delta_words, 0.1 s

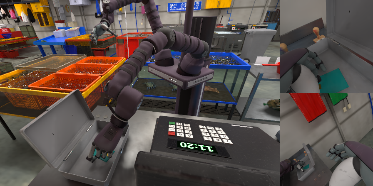R -215 112 904, 46 50 -73, -88 12 -47, 114, tips 15 -24 137, 21 109 141, 4 109 141, -13 110 136, -28 111 118. L -171 463 361, -30 94 16, 47 0 88, 35, tips 15 -6 129, 15 -78 130, 7 -35 76, -9 -33 66, -22 -33 59. Camera 476, -2 49 87, 100 4 0

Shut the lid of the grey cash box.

R right 0 L left 1 up 34 tipnear 3 cw 3 tipright 2 open 1t500501500i500500500m500500501r500500501l500501501
